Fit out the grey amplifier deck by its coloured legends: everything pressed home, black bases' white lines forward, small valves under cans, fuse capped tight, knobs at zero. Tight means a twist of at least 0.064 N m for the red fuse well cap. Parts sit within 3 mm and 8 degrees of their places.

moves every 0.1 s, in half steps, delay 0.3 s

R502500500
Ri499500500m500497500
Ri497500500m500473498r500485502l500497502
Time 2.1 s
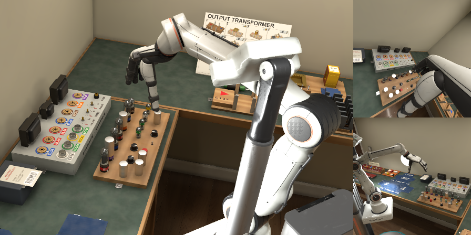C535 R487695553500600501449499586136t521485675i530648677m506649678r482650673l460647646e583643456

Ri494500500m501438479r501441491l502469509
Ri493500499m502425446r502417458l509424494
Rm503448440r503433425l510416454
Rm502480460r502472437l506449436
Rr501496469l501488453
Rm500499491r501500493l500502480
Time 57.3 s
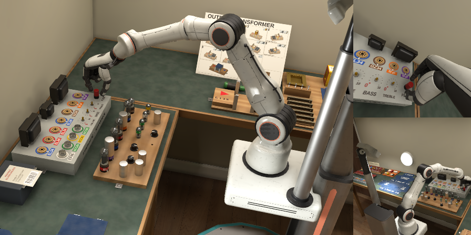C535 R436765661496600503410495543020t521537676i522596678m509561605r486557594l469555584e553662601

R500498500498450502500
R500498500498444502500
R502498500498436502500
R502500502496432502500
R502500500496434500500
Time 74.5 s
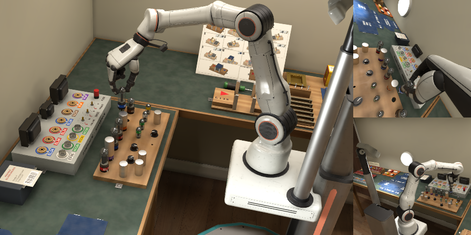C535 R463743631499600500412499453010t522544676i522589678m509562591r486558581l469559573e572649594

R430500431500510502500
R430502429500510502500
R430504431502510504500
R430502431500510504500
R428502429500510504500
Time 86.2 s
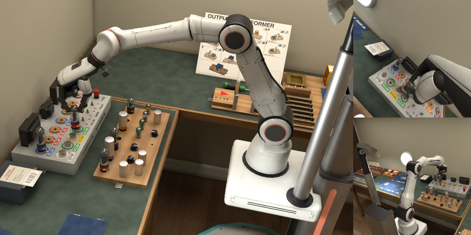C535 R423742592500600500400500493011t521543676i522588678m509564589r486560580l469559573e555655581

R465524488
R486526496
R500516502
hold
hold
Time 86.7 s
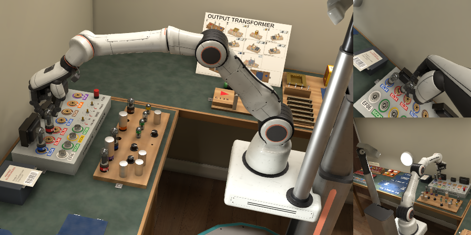C535 R403744585499600500400499498011t521543676i522588678m509564589r486561579l469559573e539667579

R502498500
R502500500
R502500500500504502500
R502502502500506504500
R502506502
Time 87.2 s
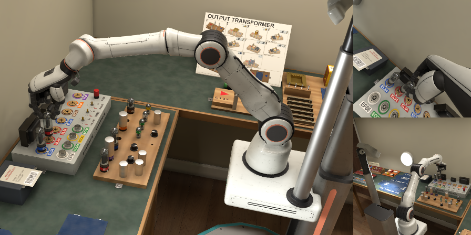C535 R403747586498600500400498498011t521543676i522588678m509564589r486561579l469559573e539668579

R502512500
R502516500
R504514500
hold
hold
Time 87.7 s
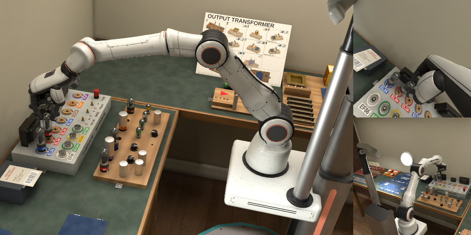C535 R402749586496600500400496501011t521543676i522588678m509564589r486561579l469559573e540667579

hold
hold
R502512500
R502526500
R502532500
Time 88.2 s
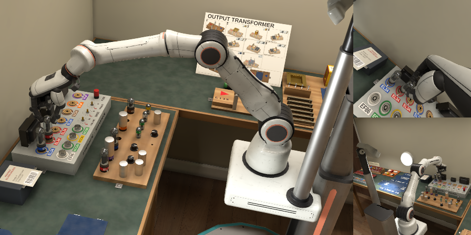C535 R403751586496600500400496501011t521543676i522588678m509564589r486561579l469559573e539667579

R504538502
R504540500
hold
hold
R504524500
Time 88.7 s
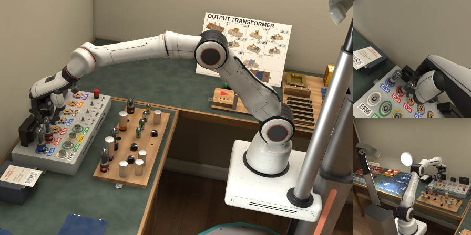C535 R402753586495600500400495501011t521544676i522588678m509564589r486561579l469559573e539668579

R504510500
R504498500
R504488500
R504488500
hold
hold
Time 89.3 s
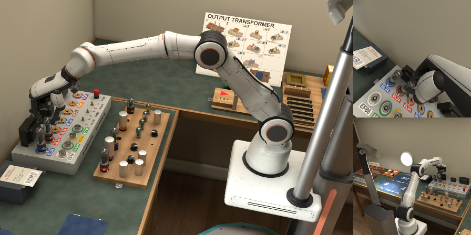C535 R402753586496600500400496501011t521544676i522588678m509564589r486561579l469559573e539668579

Rt502522493i504477492
R502490502t500499500i500499500
R502492502i500501500
R502494500t500499500i500501500
R504498500t500499500i500501500
R504498500t500498500i500502500
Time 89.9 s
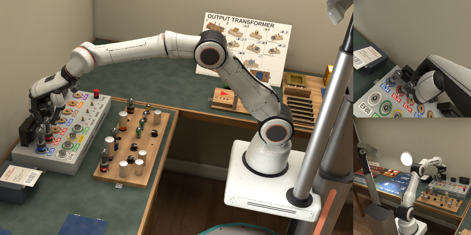C535 R402753586496600500400496501013t521543676i522589678m509564589r486561579l469559573e539668579

R502482502t500493500i500507499m500499506r500497504l501498503
R504462500500502500500t500494500i499507499r500496505l501496505
R521452492500506500500t500497500i499504500m499499511r500498508l501498507
R543458481500512500500i500501500m499499510r500499505l500499505
R568482468500520498500r500500503
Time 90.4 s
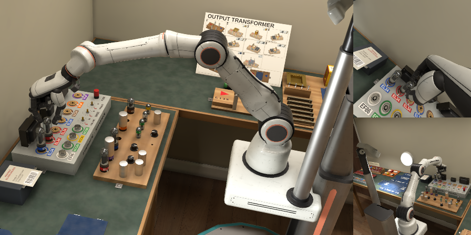C535 R403751586496600500400496501019t521538676i522594678m509563590r486560581l469559573e539667579

R588504458500528498500r500500503l500500502
R596516455500530498500i500499500m500501503r500500503l501500502
R598518455500530496500r500500503l501500502
R596518455500530496500r500500503l501500503
R596518455500530496500m500500501r500500503
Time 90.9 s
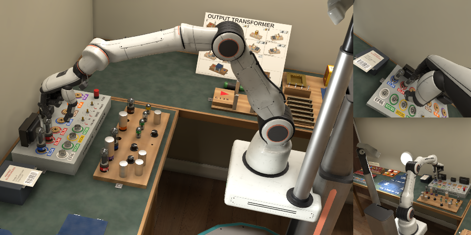C535 R416744579496600500401496516024t521535676i522599678m509561603r486558589l469556581e553656574

R598518455500530496500
R596518457500528496500
R585520462500524496500
R570526468501520494500
R541538481501512494500
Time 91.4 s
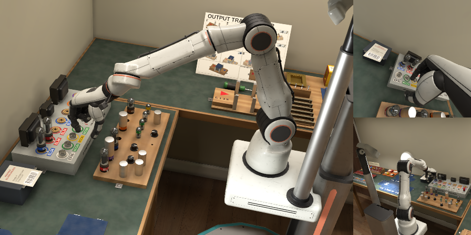C535 R442749567496600500410496544024t521535676i522599678m509562605r486557594l470556585e572646568

R515548494500504496500
R504548502
R502536502
R502518500
hold
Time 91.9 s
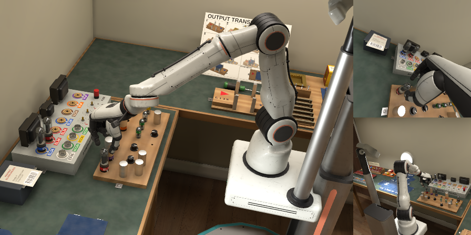C535 R457757560498600501418498557024t521535676i522599678m509562605r486557594l470556585e577644566

hold
R504498502
Rt501501500i500498500
R502500502t501504500i500496500
R500500502t500504500
Ri500496500
Rt500503500i500496500
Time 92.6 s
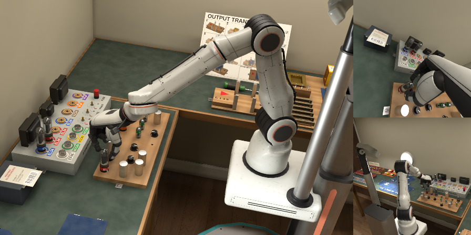C535 R457763560499600501418498557023t521535676i522598678m509562605r486557594l470556585e574645565

Ri500495500
Rt500503500i500495500
Rt500503500i500495500
Rt500499500i500499499
Rt501515496i502484495m500500498r500500498l500500498
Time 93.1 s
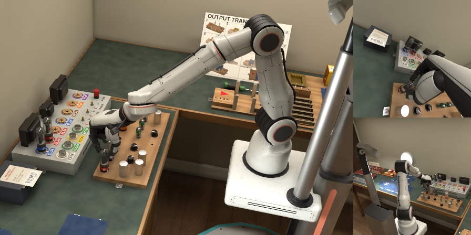C535 R456763560499600501418498557015t522541676i522592678m509562605r486557594l470556585e574645565

Rt503532489i505469488m500499495r500500496l501500496
Rt505544482i507459481r500500496
R502496502i507460482m500500495r500500496l501501496
R502480502m500500495r500500496l501501496
R500462504i507459481m500500496r500500496
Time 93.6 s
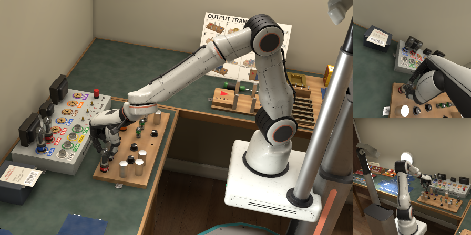C535 R456763560499600501418498557011t521542676i523588677m509562603r486557592l470556583e574645565

R489446511500496500500m500500496r500501496l500501497
R475440523498490500500m500500496r499501496l500501497
R453452541498484500500m500500496r499501496l500501497
R435470555500478500500m500501496r499501497l500501497
R426482562500474500500
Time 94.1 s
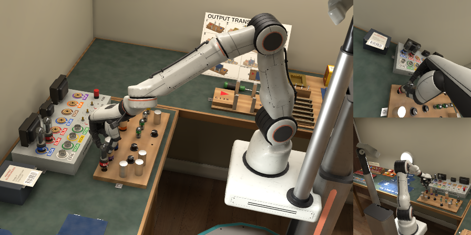C535 R454754561498600501416498555010t521544676i522588677m509562595r486558585l470557576e577644567

R424482563500474502500m500502498r500502498l500501498
R426480566500474504500
R426478564500474504500
R426478564500474504500m500500499r499502499
R426480564500474504500
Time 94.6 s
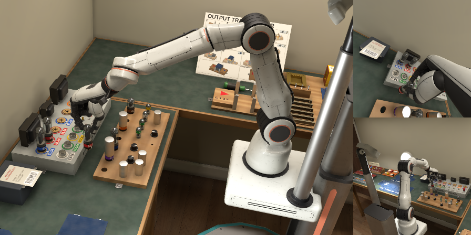C535 R438748575500600500407500538011t521544676i522588677m509563590r486559581l469559573e568647571

R428482562500474504500
R426482562500476504500
R437496553500480502500
R451512542500482502500
R473524523500490504500
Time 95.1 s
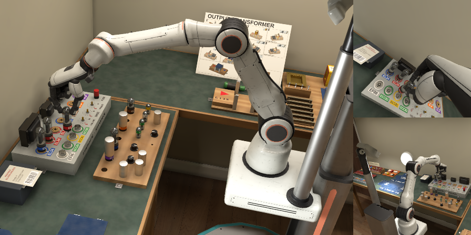C535 R417742592499600501401499513011t521544676i522588677m509564589r485561579l469559572e552657579

R491526507
R502518500
R502506500500500502500
R502498500
hold
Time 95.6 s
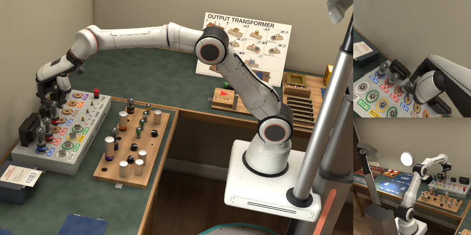C535 R406746601499600500400499500011t521544676i522588677m509564589r485561579l469559572e540667585

hold
R502502500
R500506500498498500500
R500510500
R502512502
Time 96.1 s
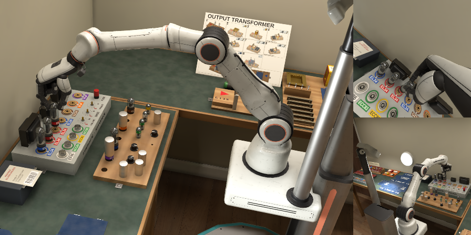C535 R406747601498600500400498500011t521544676i522588677m509564589r485561579l469559572e540667585

R504512500
R504510500
R502504500
hold
hold
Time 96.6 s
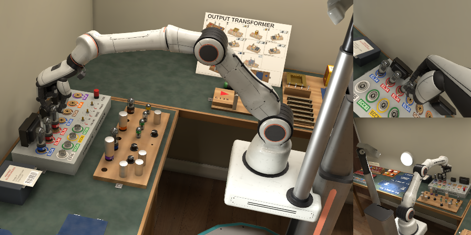C535 R405751601498600499400498499011t521544676i522588677m509564589r485561579l469559572e540668586

R502512500
R502526500
R502532500
R504538500
R504540500
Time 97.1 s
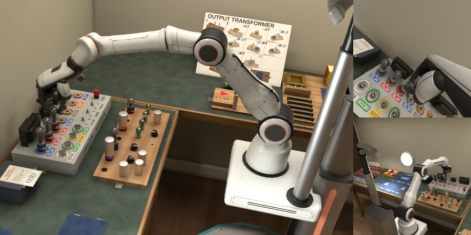C535 R405753601498600499400498499011t521544676i522588677m509564589r485561579l469559572e539669586

hold
hold
R504522500
R504510500
R502498500
R504488500
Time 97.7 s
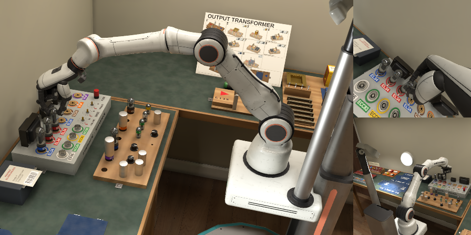C535 R405753601497600500400497499011t521544675i522588677m509564589r485561579l469559572e539669586

R504488500
hold
R504488500
hold
Rt504532489i506468487
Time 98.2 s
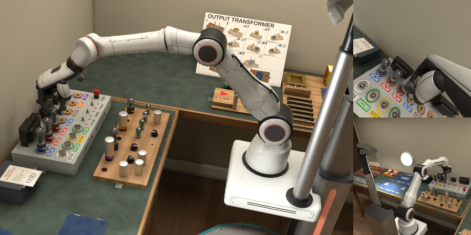C535 R405753601499600499400498499011t521544675i522588677m509564589r485561579l469559572e539669586

R502490500t501511497i502489497
R502492500t500499500i499500500
Ri499501500
R502496500t500499500i500501500
R504502500t500499500i500501500
R504502500t500494500i500505500m500499502r500499502l500499502
R502484500t500493500i500507499m500500503r500500505
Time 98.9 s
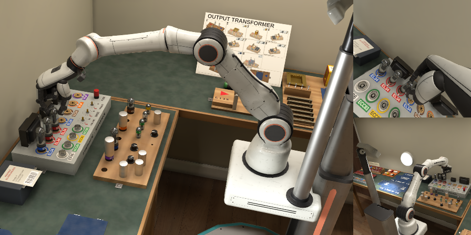C535 R405752601498600500400498499015t521541676i522591678m509564589r485561579l469559572e539668586

R506462501500498500500t500495501i500506500m500499510r500497508l501497507
R521450496500492500500i500502500m499501510r500499504l501499504
R543454493500486500500m499500509r501496506l501498507
R572476489500476500500t500501500m500498505r500498507l501499506
R595500483500468500500m500499505r500499506l501499505
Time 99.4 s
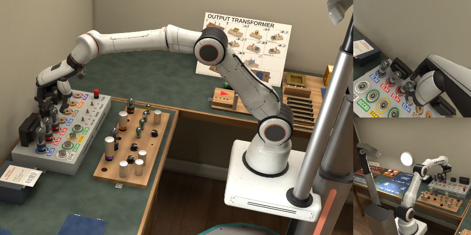C535 R406748601498600500400498498024t521535676i522598678m509563594r485560585l469557575e540668585

R605510483500464500500i499499500m500500503
R607510483500464498500l501500501
R607510481498464496500
R605512481498464496500
R605512483498464496500
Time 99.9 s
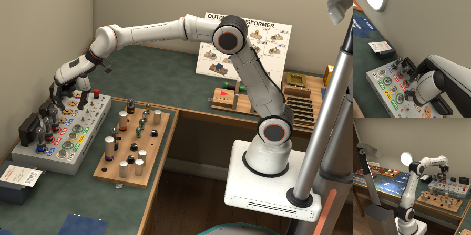C535 R425744598497600501403497475024t521535677i522598678m509561605r486557593l470555584e555655585

R603514482498464496500
R585526484498470496500
R564542490498478496500
R537552494498488496500
R514554498
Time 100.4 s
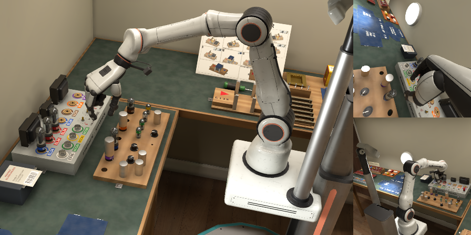C535 R453747593497600501417498444024t521535677i521598678m509562605r486557593l470555584e571647583

R504550498
R502538500
R502518500
R502506500
hold
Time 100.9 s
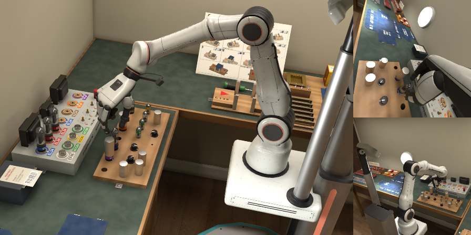C535 R462760591498600500423499436024t521535677i521598678m509562605r486557593l470555584e571647584

R502498500
Rt500503500i500497500
Rt500505500i500495500
R502498502t500505500i500495500
Rt500505500i500495500
Rt500504500i500495500
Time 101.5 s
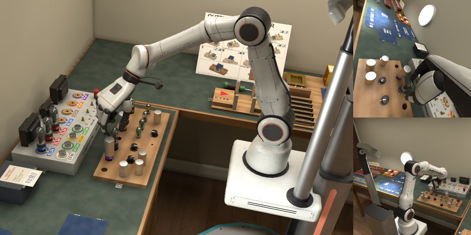C535 R462763591499600500423499436023t521536677i521598678m509562605r486557593l470555584e569648585

Rt500504500i500495500
Rt500500499i500499500
Rt501516495i502484495m500500498r500500498l500500499
Rt503532489i505468488m500500495r500500496l500500496
Rt505543482i508457481r500500496l501501496
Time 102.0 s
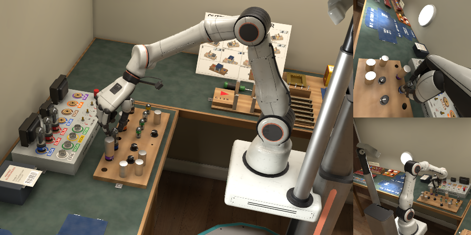C535 R462763591499600500423499436013t522542677i522591679m509562605r486557593l470555584e569648585

R502496500t505543482i508459481m500500495r500500496l501501496
R502478500t505543482i508459481m500500496r500500496l501501496
R496460502m500500496r500501496
R474454513500510500500i508458481m500500496r500501496l500501497
R447454526500520500500m500500496r500501496l500501497
